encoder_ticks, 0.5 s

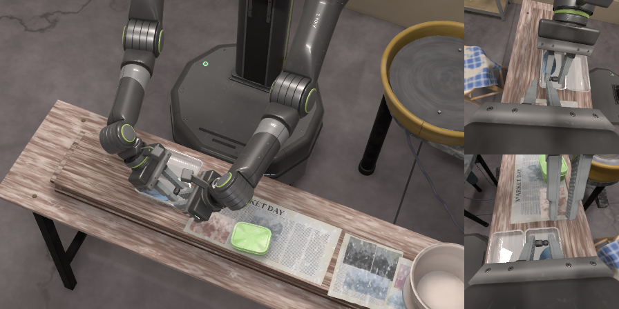R joints 46 -6 48 41 -82 -78, 627 46 85, 0 67 -74, 100 0 0, 27. L joints 53 8 42 51 -92 -80, 664 82 130, -6 -64 -76, -100 0 8, 17. Torso joints 580. Camera 1411 480 1679, -50 -18 -85, -39 92 3
2571,1977,2594,2510,1118,1162,27,2647,2136,2530,2623,998,1138,17,580

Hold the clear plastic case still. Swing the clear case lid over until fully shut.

2571,1976,2593,2510,1119,1162,31,2648,2136,2530,2623,998,1138,17,580
